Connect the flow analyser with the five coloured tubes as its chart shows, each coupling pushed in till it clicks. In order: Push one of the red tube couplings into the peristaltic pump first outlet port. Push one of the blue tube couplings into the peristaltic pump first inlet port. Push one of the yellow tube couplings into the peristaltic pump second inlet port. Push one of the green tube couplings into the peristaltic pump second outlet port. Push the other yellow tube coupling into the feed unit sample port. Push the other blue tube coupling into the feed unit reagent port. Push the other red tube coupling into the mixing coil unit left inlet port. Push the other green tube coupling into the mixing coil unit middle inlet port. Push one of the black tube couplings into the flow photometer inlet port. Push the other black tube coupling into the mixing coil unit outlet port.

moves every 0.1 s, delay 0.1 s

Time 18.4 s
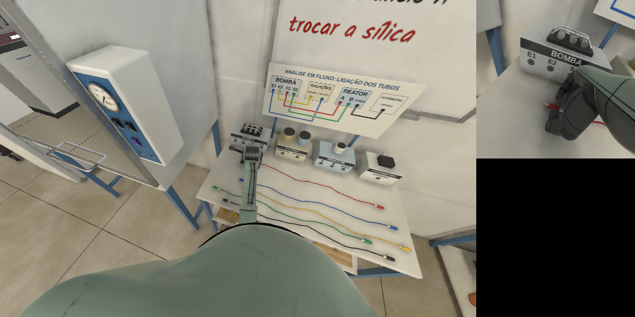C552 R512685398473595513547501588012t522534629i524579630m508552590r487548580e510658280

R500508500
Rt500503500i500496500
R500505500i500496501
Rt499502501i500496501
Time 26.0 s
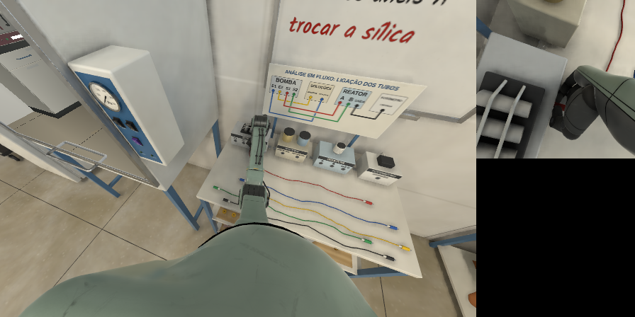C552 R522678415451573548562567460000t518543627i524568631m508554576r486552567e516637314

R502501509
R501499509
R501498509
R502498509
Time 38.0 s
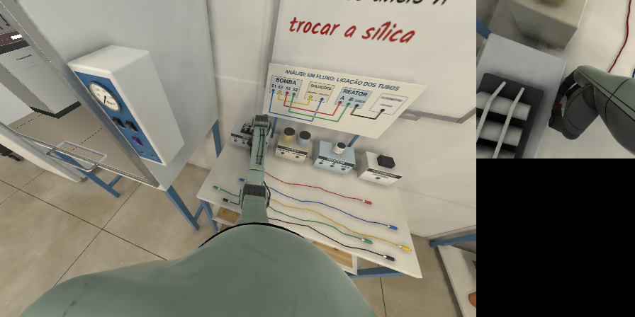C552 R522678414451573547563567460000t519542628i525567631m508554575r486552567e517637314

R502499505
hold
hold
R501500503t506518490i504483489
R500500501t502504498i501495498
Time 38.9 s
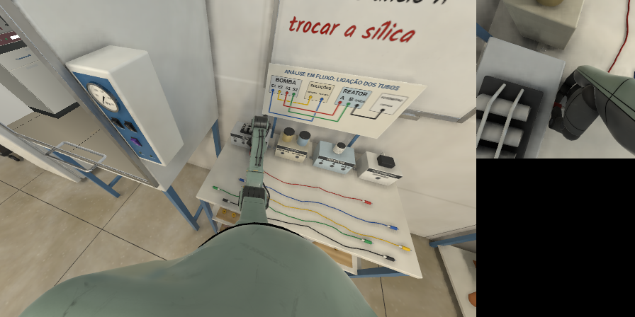C552 R522678414453573549562567460002t519541628i524569631m508554575r486552567e516638312

Rt500496500i499503500
Rt502492501i499509499m500499505r500498505
Rt503494501i499509499m500499507r501497507
Rt502498500i499505499m500500507r501497508
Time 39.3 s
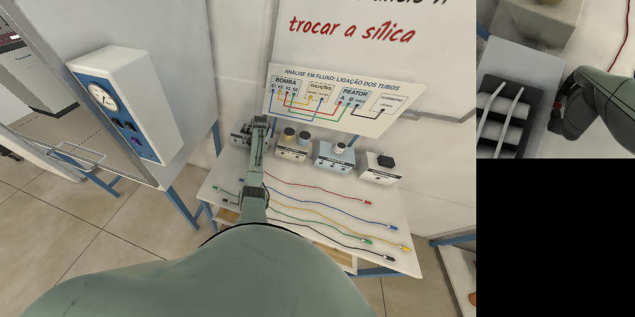C552 R522678414452573549562567460010t520535628i524575631m508554578r486550570e516638312

Rt501502500i500501500m500500507r500499507
R501500500t501502500i500498500m500499506r500500505
Rm500499505r500500504
Rm500499503
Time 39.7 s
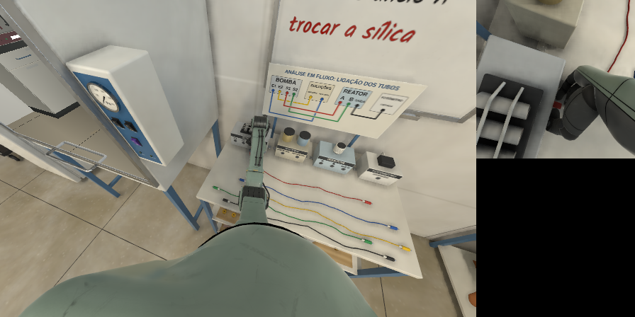C552 R522678414452573549562567460010t522536629i523577630m508553587r486548578e516638312

R499496495
R496491487
R494489480501496498500
R494491477502490494500
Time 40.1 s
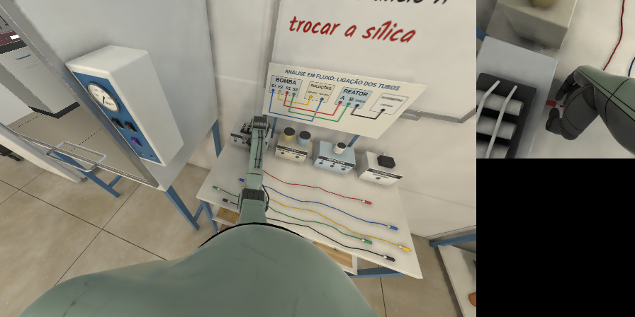C552 R521675410453573549563567461009t522536629i523577630m508552589r487548580e515640310

R495495476503486492500t500498500i500502500
R496498477503484492500
R497500479503484492500
R497500480503484492500
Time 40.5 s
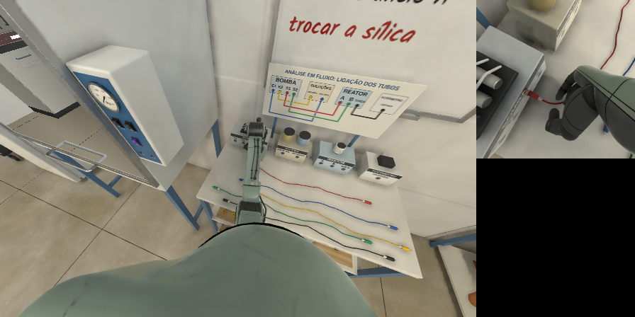C552 R519673399452577542577560479012t522535629i523578630m508552589r487548580e513647301

R496501481503484492500
R497501482504484492500
R497501482504485493500
R497501482503485492500
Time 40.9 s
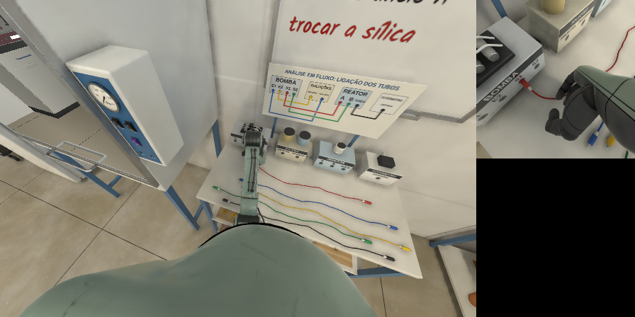C552 R518674390452581535587550503012t522534629i523578630m508552589r487548580e511653291

R497501482503484492500
R498502483503485492500
R498502483503485492500
R497502483503484492500
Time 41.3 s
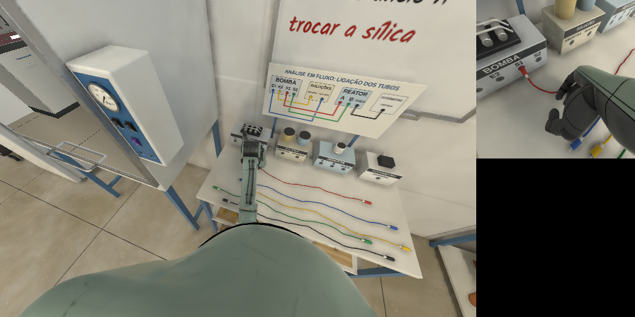C552 R517674382456585527589538526012t522534629i523578630m508552589r487548580e510657281

R497501483504485493500
R497501483504485493500
R497502482503485492500
R497503482503485492500
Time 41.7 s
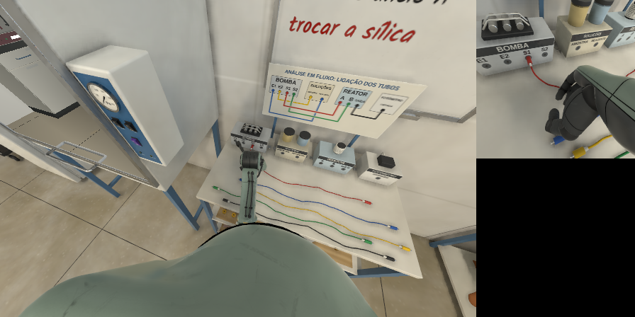C552 R515675374460589522583525549012t522534629i523578630m508552589r487548580e509661270

R497503482504485492500
R497503481504485492500
R497505481503484492500
R497506480503484493500
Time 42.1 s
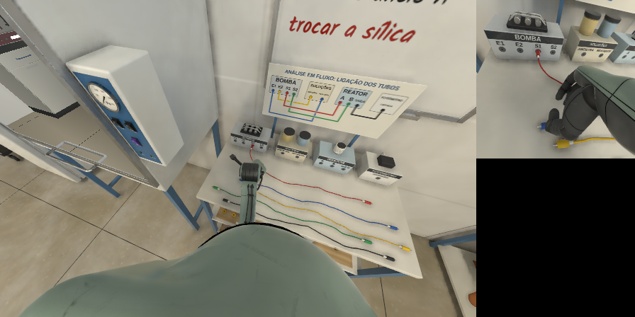C552 R514677365468593518572512569012t522534629i523578630m508552589r487548580e508663258

R496507480504485493500
R495509480504486493500
R497508484502490495500
R499503493501496498500
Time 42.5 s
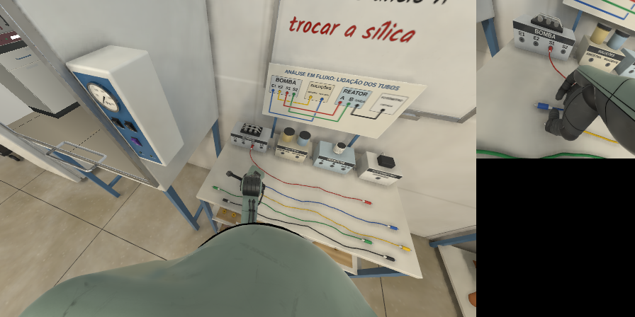C552 R513680356474595516555501584012t522534629i523579630m508552589r487548580e507664244

R500501499
hold
hold
R493504508
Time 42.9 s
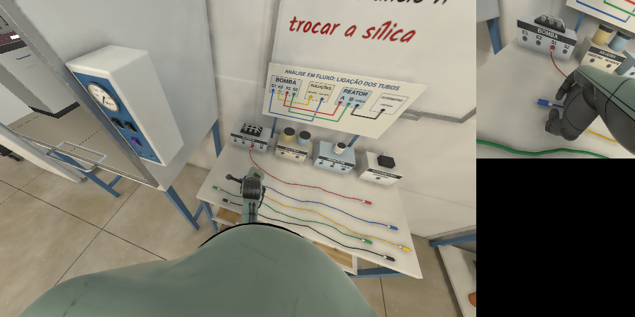C552 R513681355475595516553500585012t522534629i523579630m508552589r487548580e506664241

R488508516499501500500
R490512514
R496514507t500502500i500499500
R499512501t500505500i500495500
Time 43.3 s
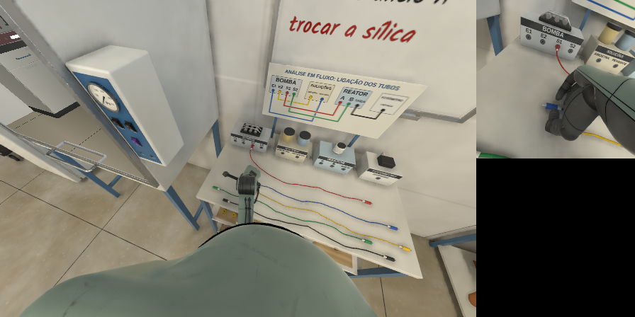C552 R509685360475596515554501584012t522534629i523578630m508552589r487548580e507664244

R500507500
R500504500i501495500
Ri501495500
Ri501495500
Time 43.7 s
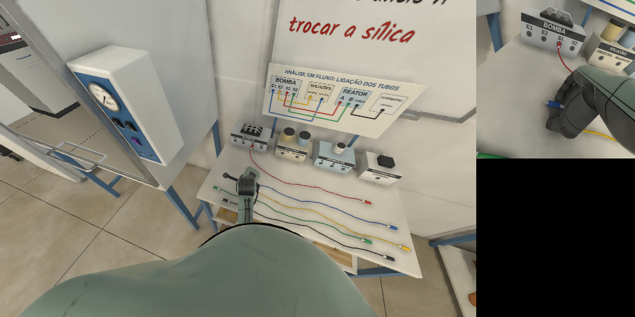C552 R509687361475596516554500584005t523539628i524573630m508552589r487548580e507664244

Rt500502500i500495500
Ri500495500
Rt500500499i500499499
Rt500503498i501497497m500500498r500501497
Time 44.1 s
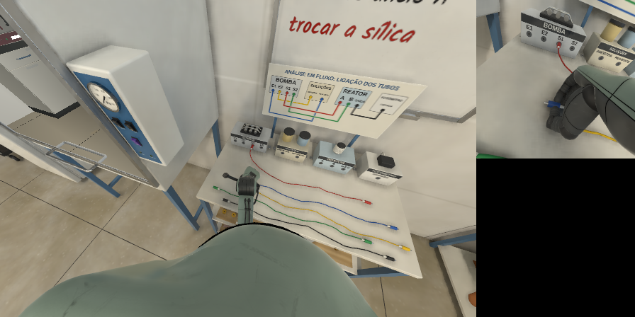C552 R509687361475596516554500584002t523539628i524568631m508552589r487548580e507664244

Rt500507497i501494496m500500496r500500496
R500500500t501510496i502491495
R500490500499503501500t502518492i503484491m500500496r500500497
R500478501499507503500t502521489i504481488m500500496r500500497
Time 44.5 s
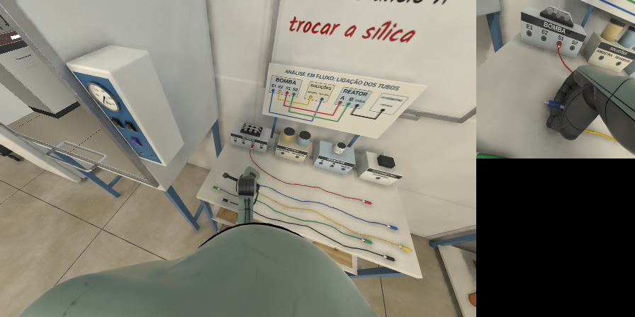C552 R509687361475596515555501584000t523541627i525568629m508552585r487548576e507664244

R499472505498511505500t502518491i503484490m500500496r500500497
R497472510497514506500t502520489i503482489m500500496r500501497
R495478516496516507500t503523487i504479487m500500496r500501497
R493484521496517507500t504524486i505478486m500500496r500501497
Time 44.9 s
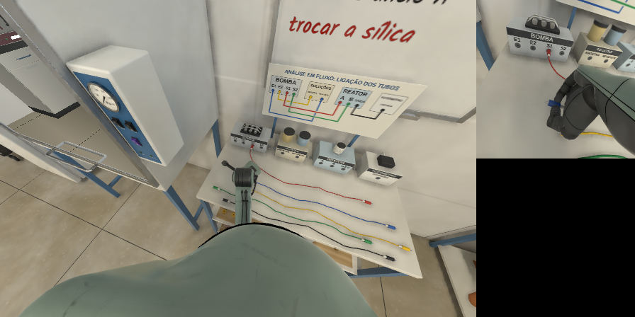C552 R508675364470594518569508572000t522542627i525567629m508552580r487549572e507664253

R492490524496516507500t504526485i505476485m500501497r500501497
R493494524496516507500i505476484
R493497524496516506500m500502499r500501498
R493499524496516506500
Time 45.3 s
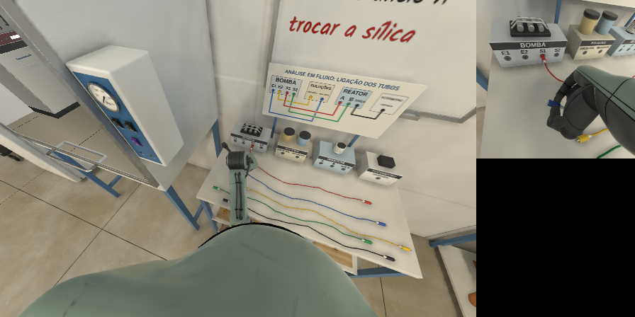C552 R505671375465591521584520551000t523542628i525567630m508553576r487550568e505661269

R493500523497516507500
R493500522497516507500
R493500522497516507500
R493500523497517507500
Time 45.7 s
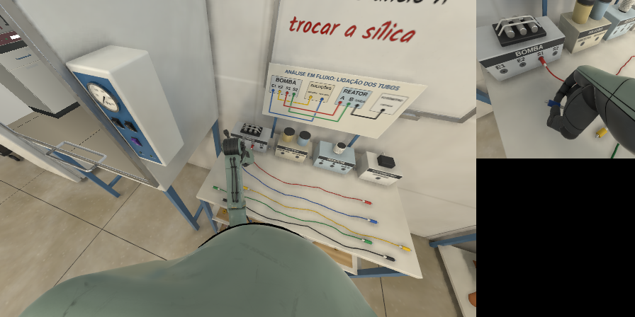C552 R501671385461589525591532527000t523542628i525567630m508554576r487551568e503657283

R493501523496517506500
R492500523496516506500
R492500524497516507500
R493500524497516507500
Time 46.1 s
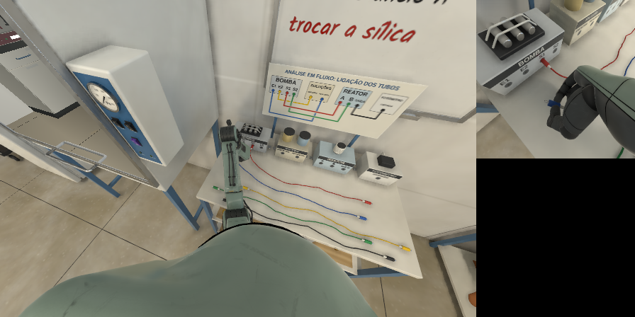C552 R498672396459586531591542501000t523542628i525567630m508554576r487551568e501650296

R493501524497516507500
R493502526497516507500
R493504528497516507500
R495507528497516506500
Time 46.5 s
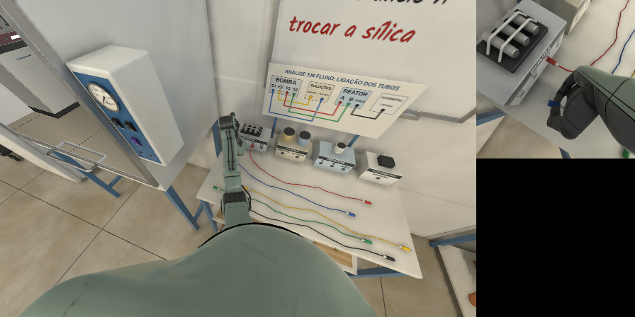C552 R494673408459583537583551477000t523542628i525567630m508554576r487551568e500642308

R498512523498514505500
R500515518498510504500
R501510510499505503500t503527483r500501500
hold
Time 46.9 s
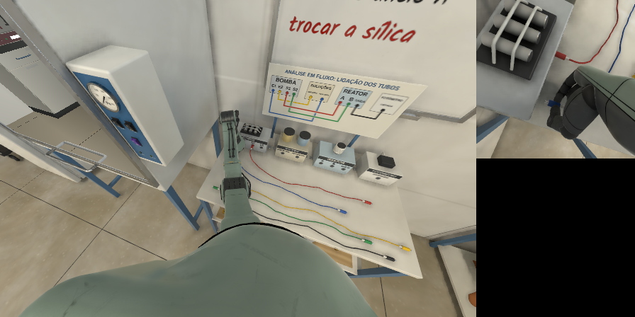C552 R493678418460582541573556460000t523542628i525567630m508554576r487551567e499632318

R500500499501500500500t504525485i505477485
Rt503521488i504480488m500500498r500501499
Rt502517491i503484491m500501497r500501497
R500500501498501497500t502514493i502488493
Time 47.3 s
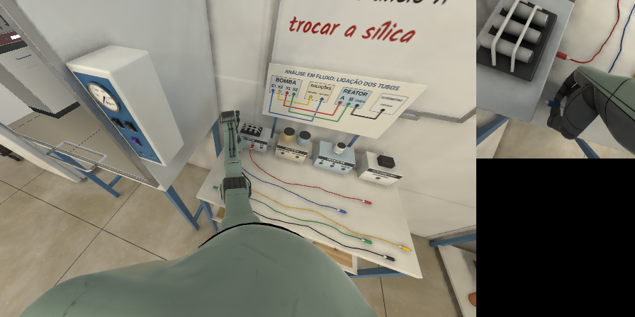C552 R493678418460581542572556460000t522542628i525567630m508555575r487552567e500632319

R500499502494502492500t502513494i502489494m500500499r499500500
R499499502492502489500t502514493i502488494m500499501r500500501
R499499502492502489500t502515492i503487493m500499502
R500499503495501492500t503518490i504484491r500500501
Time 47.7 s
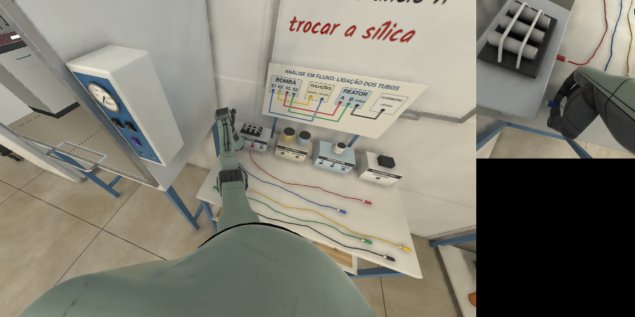C552 R494679418471589535577543453000t522541628i525567631m508555574r486552566e496626323

R502499504t503521488i503481488
R502500504t503519490i501483490
R502499505500500500500t503515492i503487493m500500499r500500499
R502499506t503513493i502489494
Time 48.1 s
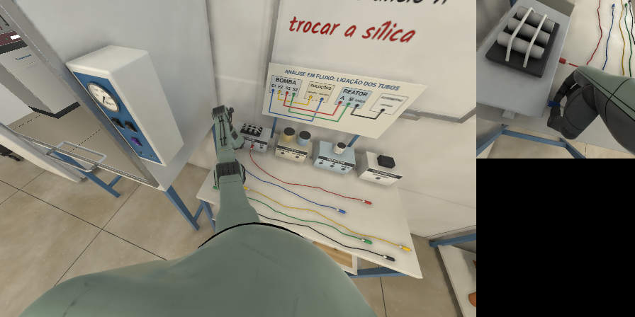C552 R494678420476591532579538452000t522541628i525567630m508554575r486552567e494620328

R502499507i500488493m500500501r500499500
R502498508501500499500t503516491i498485491m500500501
R503498508503501499500t505519489i502483489r500500501
R504499509505502498500t505521488i503480487
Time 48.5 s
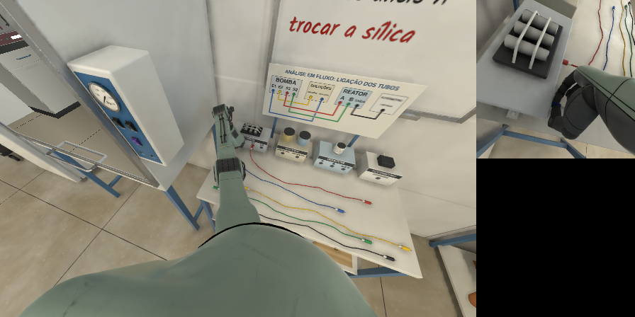C552 R495678422477592533579537452000t521542628i527567631m508554575r486552566e494617330

R504499510507503496500t506524486i503478485
R504499509t507526484i505476483
R503499506502501499500t508526483i506475482
R503499506
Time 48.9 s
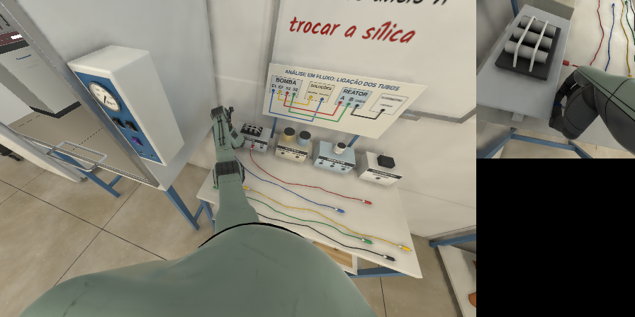C552 R496678424481590539579538452000t519543628i525567631m508554575r486552567e494620328

hold
hold
R501499503
R500499498
R498500494
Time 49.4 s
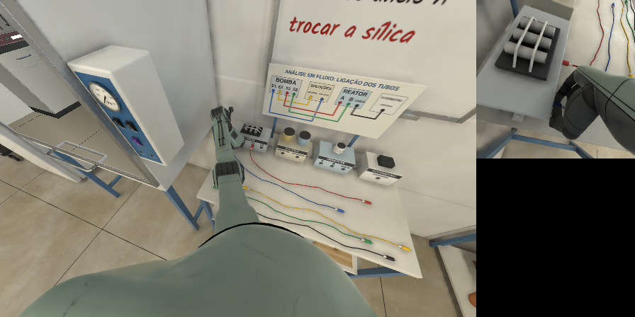C552 R496678424482590540579538452000t519543628i525567631m508554575r486552567e493620328

R497500491
R496500487
R495500485
R497499488
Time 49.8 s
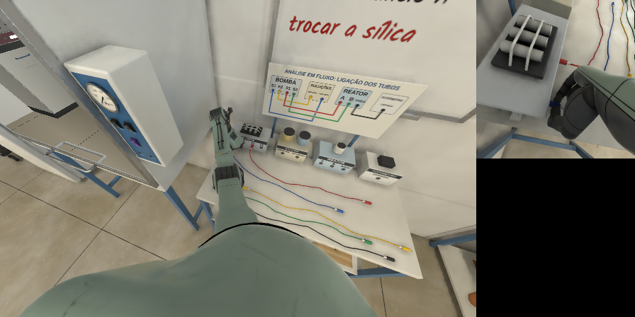C552 R494678420481590540579538452000t522542628i525567631m508554575r486552567e493624324

Rt506526483i506476483
Rt506522486i505480486m500500499
Rt505519489i504483489m500501498r500501498
Rt504514492i503487492
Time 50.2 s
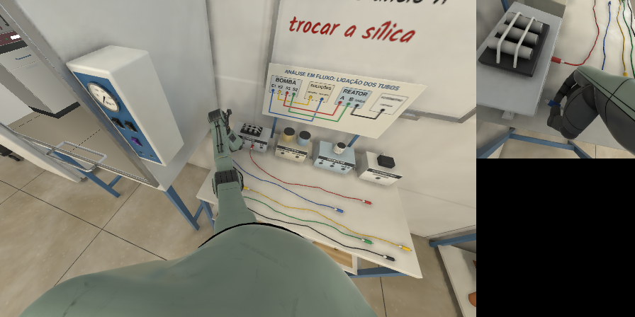C552 R494678418481590540579538452000t523542628i525567631m508554575r486552567e492626322

R500499500498498501500t503512494i502489494r500500499
R502499502496494503500m500499501r500500501
R503499503494492504500i500488493
R503500503493491504500
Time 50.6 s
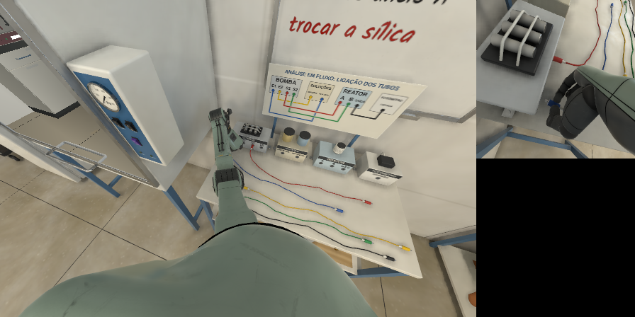C552 R494678419478590537580538454000t524542628i524567631m508555574r486552566e493625324

R502499503495493503500
R502499504
R502500505
R502500505
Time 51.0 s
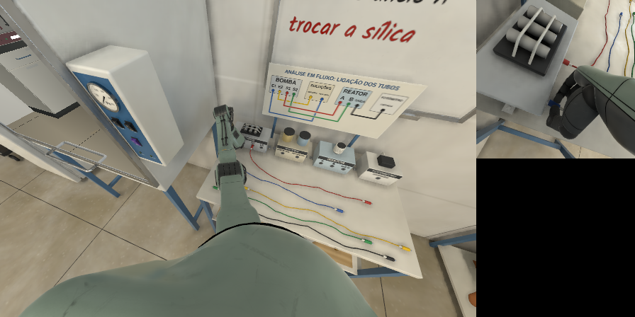C552 R494678420471592528583538459000t524541628i525567631m508554574r486553567e495620328

R502500505
R503499506t503514493i503488493m500500501r500499501
Rt503517491i503485490
R502500506t504519489i504482488
